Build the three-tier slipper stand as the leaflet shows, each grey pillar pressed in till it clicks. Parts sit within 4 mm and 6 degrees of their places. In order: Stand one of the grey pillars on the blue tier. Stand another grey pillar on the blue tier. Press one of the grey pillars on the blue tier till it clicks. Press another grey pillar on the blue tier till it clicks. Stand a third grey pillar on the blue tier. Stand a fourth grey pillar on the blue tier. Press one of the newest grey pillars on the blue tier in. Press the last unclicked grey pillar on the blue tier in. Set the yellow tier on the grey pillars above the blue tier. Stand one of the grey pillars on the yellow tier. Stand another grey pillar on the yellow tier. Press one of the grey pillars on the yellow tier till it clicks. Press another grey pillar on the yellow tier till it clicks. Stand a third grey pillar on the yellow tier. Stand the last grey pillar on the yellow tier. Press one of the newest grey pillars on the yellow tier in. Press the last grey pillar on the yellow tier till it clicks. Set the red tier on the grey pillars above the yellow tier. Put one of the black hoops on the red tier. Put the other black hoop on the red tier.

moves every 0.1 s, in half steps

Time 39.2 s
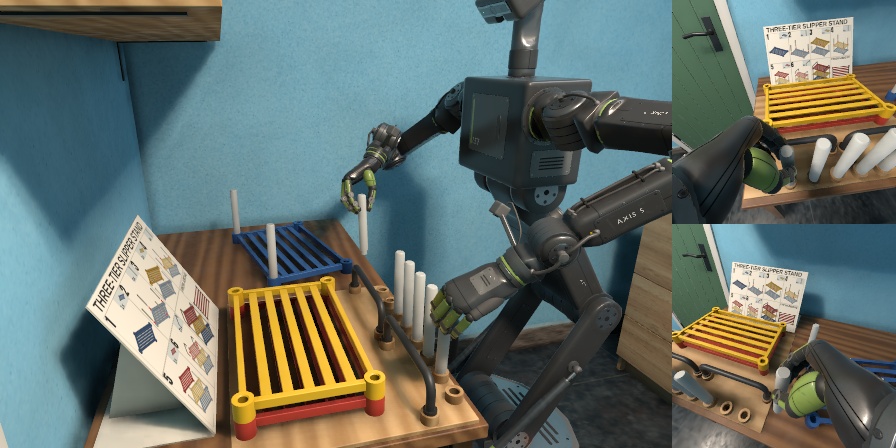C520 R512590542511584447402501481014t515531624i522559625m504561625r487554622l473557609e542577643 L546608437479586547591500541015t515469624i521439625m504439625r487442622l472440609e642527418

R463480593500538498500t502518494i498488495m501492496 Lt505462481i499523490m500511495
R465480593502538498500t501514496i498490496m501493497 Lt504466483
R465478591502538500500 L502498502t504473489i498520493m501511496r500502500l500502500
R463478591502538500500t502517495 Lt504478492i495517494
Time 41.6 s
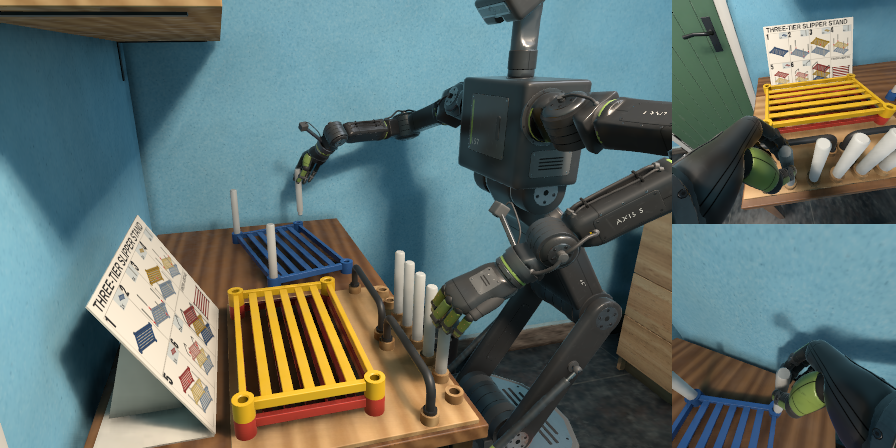C520 R464599646452587488476500597015t515530624i521559625m503560625r487554622l473557609e558557668 L546608437479586547591500541015t515469624i522440625m504440625r487445622l472444609e643527418

R499528508
R500516504m501495498
Rt501514496i499492497
Rt501516495i499491497m501494498
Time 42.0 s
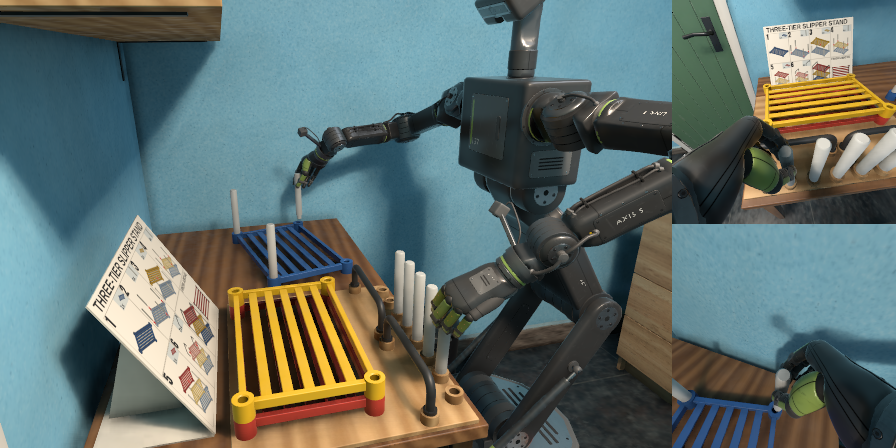C520 R463602647452587489477500597015t515529624i521558625m504560625r487554622l473557609e558559667 L546608437479586547591500541015t515469624i522440625m504440625r487445622l472444609e643527418

hold
Rt502517495
Rt502516495m500493497
R502498500
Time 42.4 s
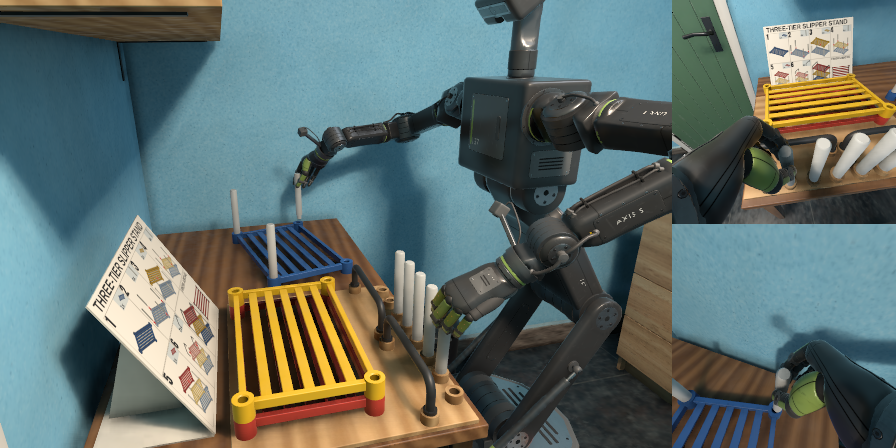C520 R463602647452587489477500597015t515530624i522559625m504560625r487554622l473557609e558559667 L546608437479586547591500541015t515469624i522440625m504440625r487445622l472444609e643527418

hold
L502494500
R500504500500500502500t501515496 L502474500
R498508500 L500450502
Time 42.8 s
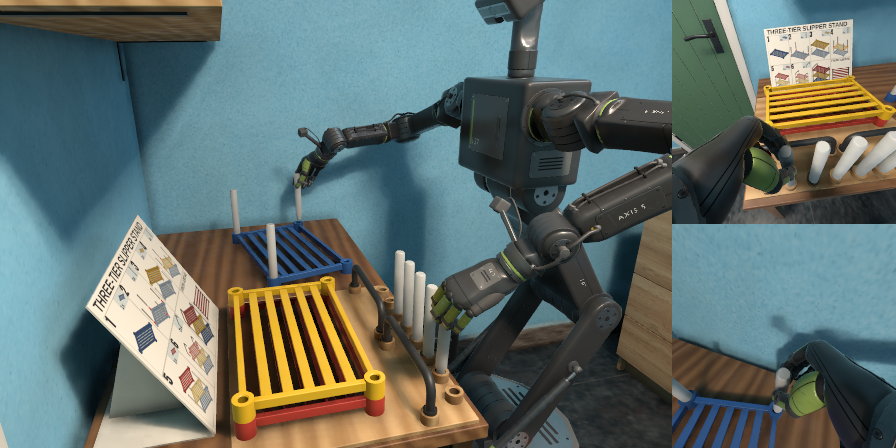C520 R463603647451587489477500597015t515530624i522559625m504560625r487554622l473557609e558559667 L546604437479586547591500541014t515469624i522440625m504440625r487445622l472444609e644527419

R498510500 L502430502t503485496i498512496
R498506502500500502500 L500420502
R500504500t501514496 L488418499t503484495
R500506500 L470422495t503481494i499513495
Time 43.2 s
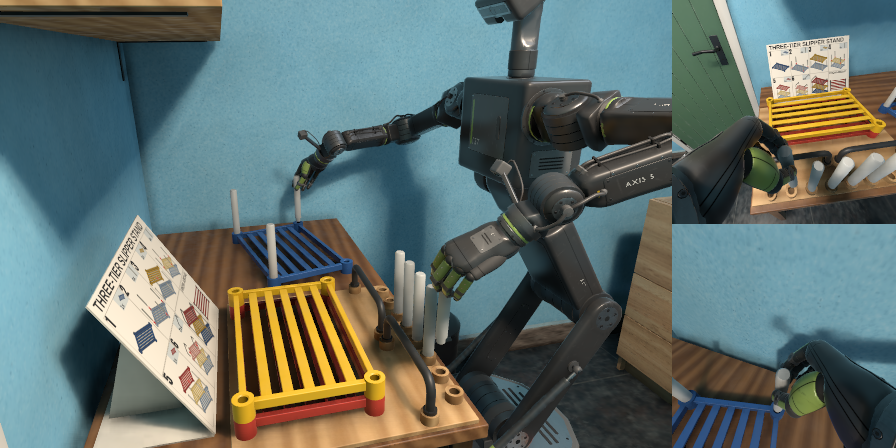C520 R462604647450586489477499597015t515530624i521559625m504560625r487554622l473557609e558560666 L544588437479586547591500541014t516470624i521440626m504441625r487445622l472444609e649523421

R500508500 L441438490t502484495i499512496m501504499
R500508500t501513496i499492497m501494497 L416460492500504500500t502486496i499511496
R500508498 L414476522500510500500
R500508500 L428486557500516502500t501487496m501504499
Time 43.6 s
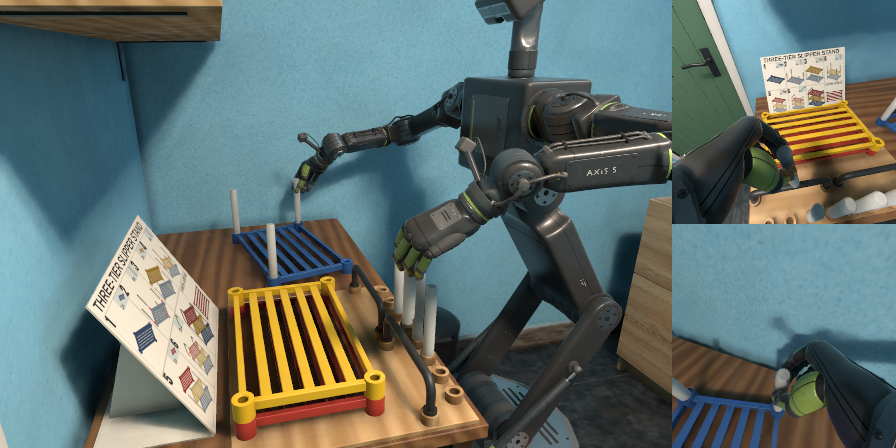C520 R462606647451586489477499597015t515529624i521558625m504560625r487554622l473557609e558561666 L527580439482586548593499536015t516470624i521440626m504440625r487445622l472444609e637530417

Rt501515496i499491497 L454492586498520502500i499510496
Rt501517495i499490497m500493498 L474496602498522500500
Ri499490496 L484498607498522500500m500503498
Rm500493497 L484500607498522502500e434520500
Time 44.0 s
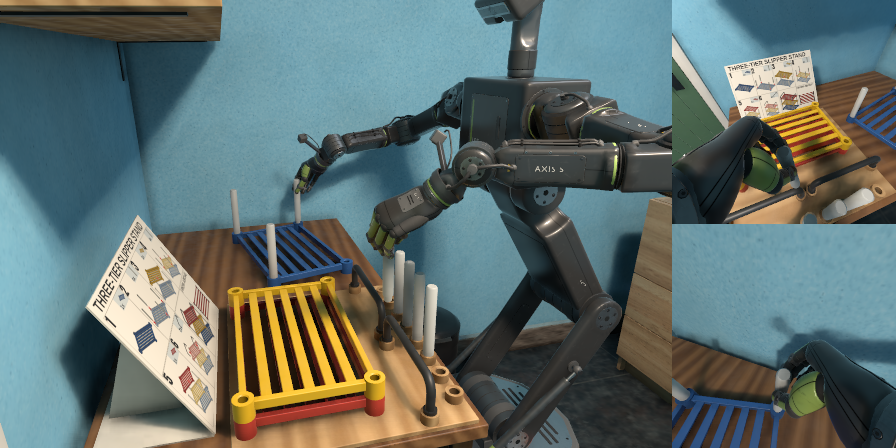C520 R462607647451586489477499597015t515530624i521558625m504560625r487554622l473557609e558561666 L521579461490587549598500520015t516470624i520440625m504440625r487445622l472444609e623536415

Rt502516495 L480500605498524502500t501485495i500511496m500504498
Rt501515496i500491497 L480500605498524500500t501483494
L482500607500524500500t501481494i500512496m500505498
L484498607500524500500t501481494i499513495
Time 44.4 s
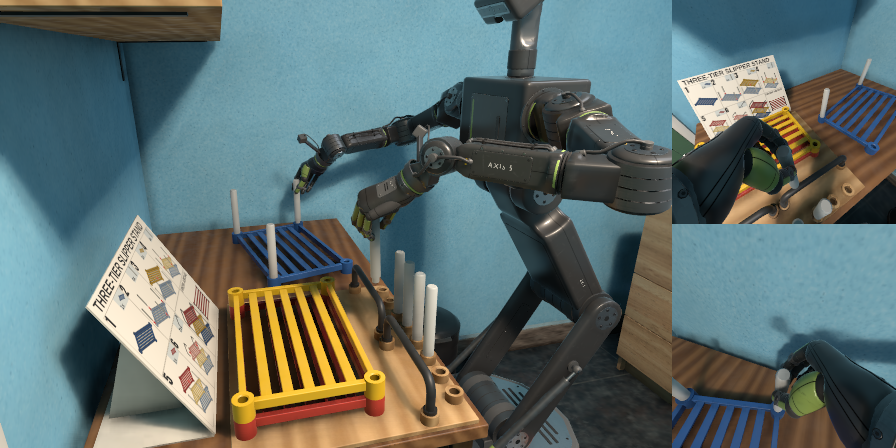C520 R462607647451586489477499597015t515529624i521558625m504560625r487554622l473557609e558561666 L516580484499587549600500502015t516470624i521440625m504440625r487445622l472444609e607541416

Rm501494498 L484498605498524500500t501480494i499514495m501506498
L482500605498522502500t501481494e409518531
L482500605498522500500t501482494i500513495e408516537
R502498498t501514496i499492497m500494497 L482500605498524500500t501483495i500512496m500505498e407514545
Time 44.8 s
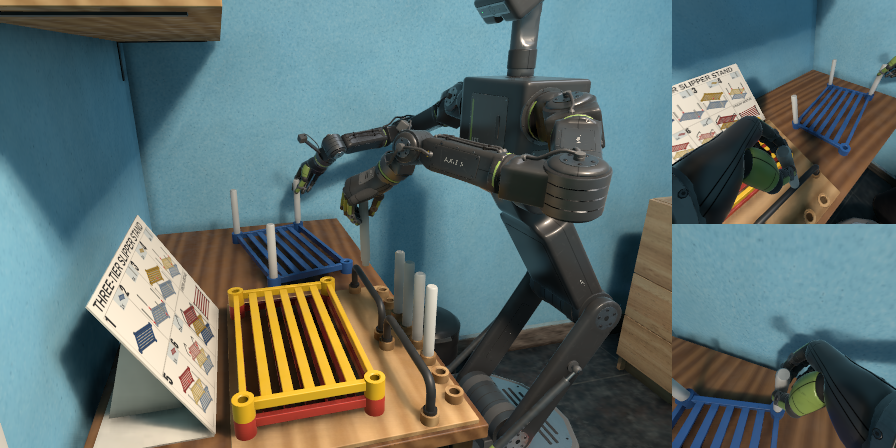C520 R462607647451586489477499597015t515530624i522558625m504560625r487554622l473557609e558561666 L512580507508588547599500484015t516470624i520440625m505440625r487445622l472444609e587546422

Rt501513496 L482500605500524500500t501484495e411514552
L482500605500522502500e414512560
L484506603498518502500t501485495e419514565
Rt501515496i499491497 L486514601498516500500t501484495e425514571
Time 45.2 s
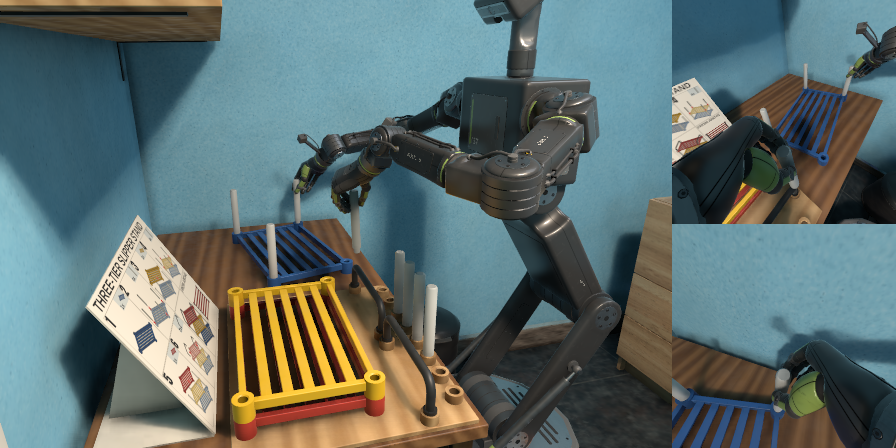C520 R462607647451586489477500597015t515529624i521558625m504560625r487554622l473557609e558561666 L508582529515589544595499469015t516470624i521440625m504440625r487445622l472444609e568548434

Rt501516495 L488522601500512500500t501482494i499513495e435518572
L491528598502508502500t501484495i499511496
L492534588t501482494i500513495m500506498
Ri499490496 L495534576t502479493i500514495
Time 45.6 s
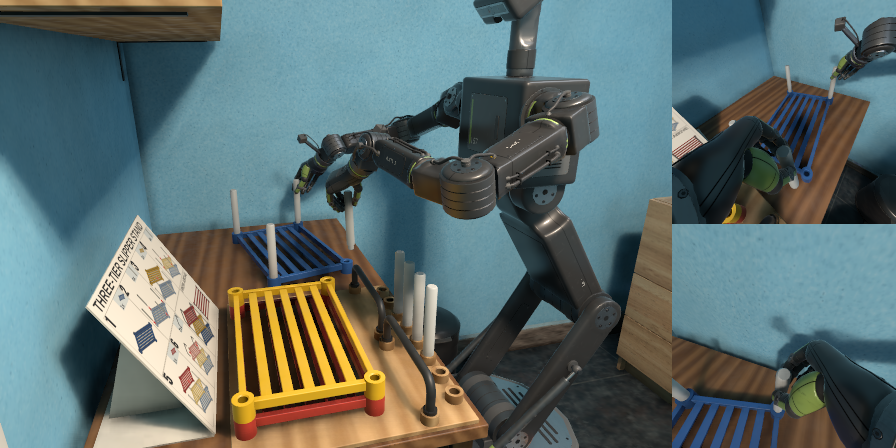C520 R462607647451586489477499597015t515530624i521558625m504560625r487554622l473557609e558561666 L505589550517589543593500464015t515470624i521441625m504440625r487445622l472444609e556553450

L498530566t502478492i499515494m501507497
L497526552
L498528538t501482494i499513495m501506497
L499530526t501486496i500511496m500504498
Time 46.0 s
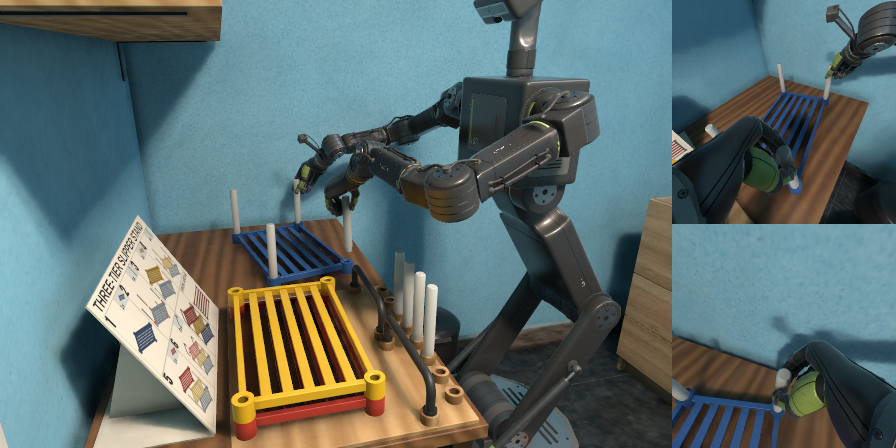C520 R462607647451586489477500597015t515530624i521558625m504560625r487554622l473557609e558561666 L503595561517589543593500464015t515470624i520440625m505440625r487445622l472444609e551558460

Rt502517495i500489496m500493497 L501528514500500500500
L502526504e499508510
L502516500
Ri499490496
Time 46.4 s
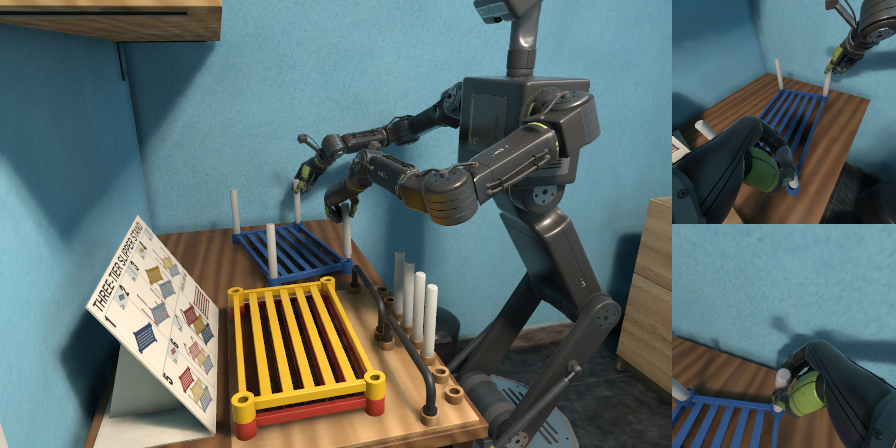C520 R462607647451586489477499597015t515530624i522558625m503560625r487554622l473557609e558561666 L503600562517589543593500464015t515470624i520441625m504440625r487445622l472444609e551561462

Lt501484495m500505499
Rt501516495 Lt501483495i500512496
hold
Lm501505498
